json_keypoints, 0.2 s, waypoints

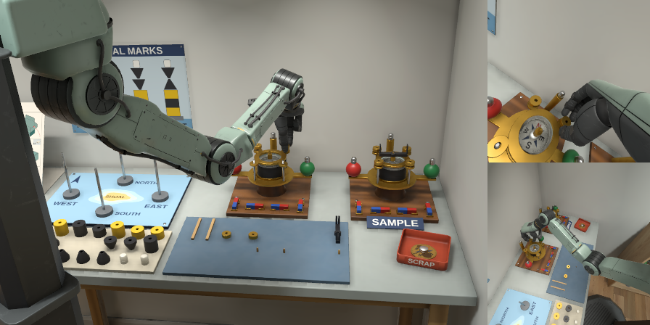R 816 133 153, 0 0 -100, 85 52 0, 20, tips 19 36 149, 31 75 150, 8 74 149, -14 51 68. Base. Camera -397 -781 878, 66 59 -46, 64 -76 -6
{"arm": {"points": [815.4, 132.6, 272.5, 798.8, 122.5, 152.5, 832.6, 143.3, 152.6], "thumb": [19.1, 35.6, 149.2], "index": [31.5, 74.6, 149.9], "middle": [7.9, 74.0, 149.0], "ring": [-14.2, 51.5, 67.8]}, "base": [0.0, 0.0, 0.000]}

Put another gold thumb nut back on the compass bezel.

{"arm": {"points": [815.4, 132.7, 275.9, 798.0, 122.0, 155.8, 833.5, 143.8, 156.0], "thumb": [19.1, 34.0, 149.2], "index": [31.5, 76.6, 149.9], "middle": [7.9, 76.0, 149.0], "ring": [-14.3, 51.5, 67.7]}, "base": [-0.1, 0.0, 0.000]}
